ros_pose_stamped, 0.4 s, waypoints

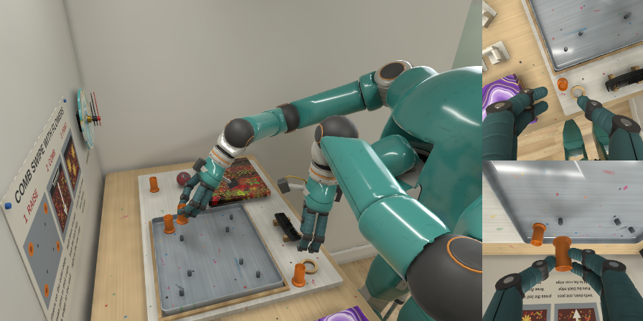R 629 -64 124, 61 16 -78, -27 96 -1, 16, tips 0 -17 145, 12 15 146, -12 17 146. L 365 104 152, 13 -3 -99, -19 -98 1, 41, tips 0 30 146, 12 -29 146, -12 -29 147. Base. Camera 558 630 613, -9 -88 -46, -99 10 1
right_pose: {position: {x: 0.6288, y: -0.0636, z: 0.1240}, orientation: {x: -0.131, y: 0.933, z: 0.041, w: 0.333}}
right_gripper: {position: 0.0159}
right_thumb: {thumb_x: 0.0000, thumb_y: -0.0169, thumb_z: 0.1449}
right_index: {index_x: 0.0115, index_y: 0.0155, index_z: 0.1463}
right_middle: {middle_x: -0.0115, middle_y: 0.0169, middle_z: 0.1464}
left_pose: {position: {x: 0.3649, y: 0.1039, z: 0.1524}, orientation: {x: 0.993, y: -0.096, z: 0.067, w: 0.011}}
left_gripper: {position: 0.0414}
left_thumb: {thumb_x: 0.0000, thumb_y: 0.0296, thumb_z: 0.1457}
left_index: {index_x: 0.0115, index_y: -0.0292, index_z: 0.1464}
left_middle: {middle_x: -0.0115, middle_y: -0.0286, middle_z: 0.1466}
base: {forward: 0.0000, left: 0.0000, turn_left: 0.000}

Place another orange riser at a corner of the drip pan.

right_pose: {position: {x: 0.6279, y: 0.0929, z: 0.1181}, orientation: {x: -0.216, y: 0.916, z: 0.071, w: 0.330}}
right_gripper: {position: 0.0010}
right_thumb: {thumb_x: 0.0000, thumb_y: -0.0074, thumb_z: 0.1414}
right_index: {index_x: 0.0115, index_y: 0.0084, index_z: 0.1437}
right_middle: {middle_x: -0.0115, middle_y: 0.0097, middle_z: 0.1443}
left_pose: {position: {x: 0.3651, y: 0.1042, z: 0.1525}, orientation: {x: 0.993, y: -0.096, z: 0.067, w: 0.011}}
left_gripper: {position: 0.0412}
left_thumb: {thumb_x: 0.0000, thumb_y: 0.0297, thumb_z: 0.1456}
left_index: {index_x: 0.0115, index_y: -0.0293, index_z: 0.1463}
left_middle: {middle_x: -0.0115, middle_y: -0.0287, middle_z: 0.1466}
